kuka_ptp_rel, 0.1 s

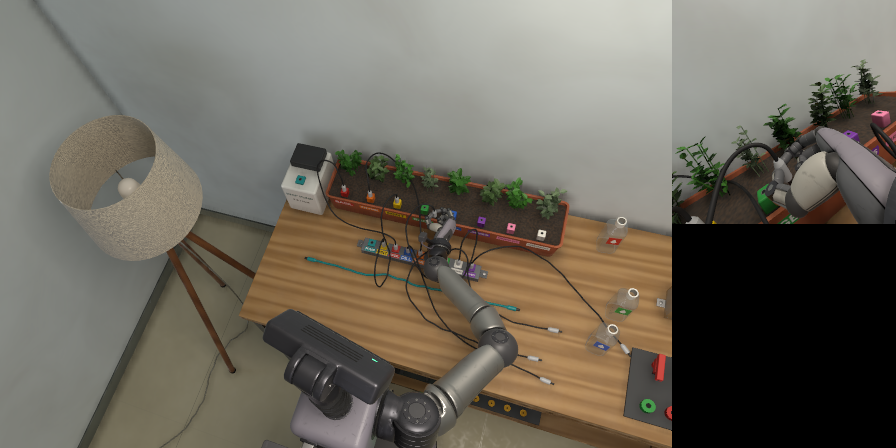R joints 68 34 85 82 -16 41 2, 682 -39 957, 66 69 -30, 72 -69 0, 3, tips 15 28 90, 15 48 91, 5 38 52, -8 37 46. Torso joints 821. Base. Camera -73 -231 2460, 38 27 -89, 33 -93 -15

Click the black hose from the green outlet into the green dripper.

PTP_REL {A1 -0.53, A2 -2.09, A3 0.43, A4 -2.68, A5 -1.30, A6 -0.52, A7 1.14}
GRIP(0.0)
